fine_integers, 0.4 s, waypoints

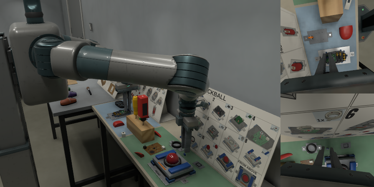R 562 -312 38, 0 0 -100, -23 -97 0, 23. L 501 192 45, 0 1 -100, -100 0 0, 12. Base. Camera -13 -1050 656, 41 84 -36, 89 -45 -3
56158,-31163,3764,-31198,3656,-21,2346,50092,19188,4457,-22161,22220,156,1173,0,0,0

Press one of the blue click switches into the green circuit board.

56148,-31165,3772,-31194,3654,-16,2346,50086,19197,3603,-22174,22235,18,713,-3,-6,2
